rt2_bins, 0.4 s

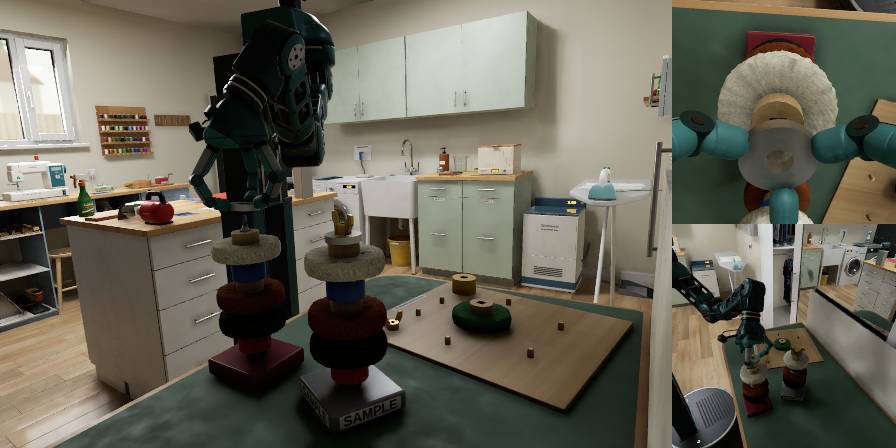R 213 -547 262, 0 1 -100, 65 76 1, 40, tips 0 -31 137, 23 13 136, -23 13 136. Base. Camera 585 -1089 352, -38 91 -18, 92 38 -5

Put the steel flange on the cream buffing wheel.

0 128 128 119 140 118 127 211 128 128 128 128 128 128 128 128 128 128 128 128
